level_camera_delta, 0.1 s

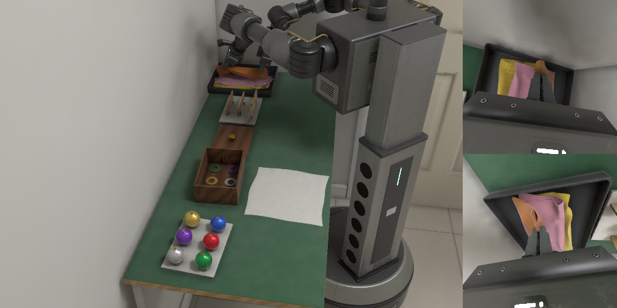R 100 1033 1971, -25 91 32, -21 28 -94, 3. L -72 1035 2010, -50 80 34, 20 -27 94, 3. Base. Camera 1120, -2 61 79, 100 4 0

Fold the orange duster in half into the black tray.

R497516484497500501502 L496516483497500501501
